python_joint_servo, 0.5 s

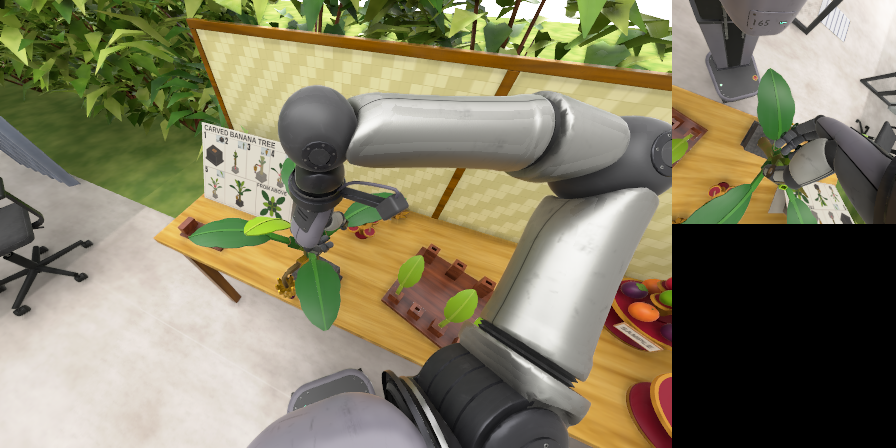R joints 136 46 82 124 -56 -89 -34, 331 -83 438, 32 -52 -79, -22 77 -59, 26, tips 12 20 105, 18 59 105, 3 58 105, -10 58 102. Torso joints 837. Base. Camera 122 -23 743, 59 -18 -79, -29 -96 0
arm.servo_j([2.368, 0.800, 1.435, 2.170, -0.977, -1.555, -0.601])
arm.gripper.move(0.026)
arm.move_thumb(0.012, 0.020, 0.105)
arm.move_index(0.018, 0.059, 0.105)
arm.move_middle(0.003, 0.058, 0.105)
arm.move_ring(-0.010, 0.058, 0.102)
torso.move(0.837)
base.move(0.000, 0.000, 0.000)

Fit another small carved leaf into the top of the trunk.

arm.servo_j([2.360, 0.855, 1.373, 2.124, -0.964, -1.573, -0.515])
arm.move_index(0.018, 0.058, 0.105)
arm.move_middle(0.004, 0.058, 0.105)
